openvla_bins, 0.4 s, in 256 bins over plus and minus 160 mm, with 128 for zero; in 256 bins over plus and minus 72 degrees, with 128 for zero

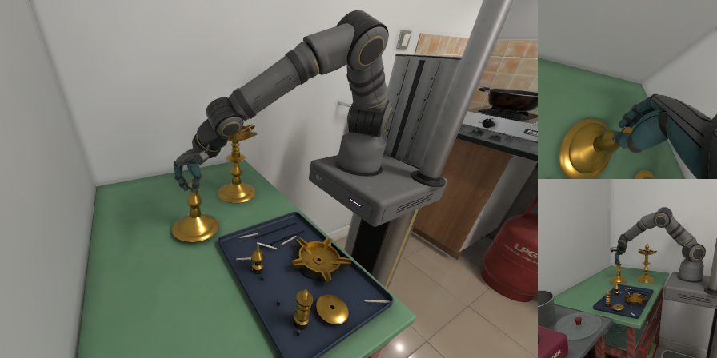R -201 21 622, -3 88 47, -92 -21 33, 13, tips 15 28 104, 18 49 104, 4 58 105. Base. Camera 467, 4 -88 -48

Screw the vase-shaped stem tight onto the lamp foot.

128 128 130 126 196 166 33 128 128 128 128 128 128 128 128 128 128 128 128
